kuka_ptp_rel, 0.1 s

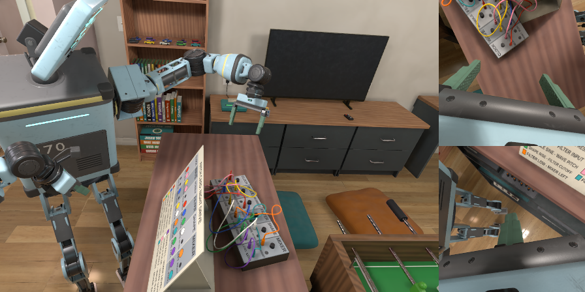R joints 99 31 -78 131 -87 69 -10, 288 9 185, -16 50 -85, 95 30 0, 0. L joints 69 112 -51 89 126 -89 -81, 291 618 258, 17 -35 -92, -90 -44 0, 110. Torso joints 471. Base. Camera 1005 -8 781, -68 48 -55, 54 84 7

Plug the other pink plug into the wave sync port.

R: GRIP(0.3)
L: PTP_REL {A1 1.05, A2 2.68, A3 -1.82, A4 0.85, A5 1.12, A6 0.57, A7 0.49}
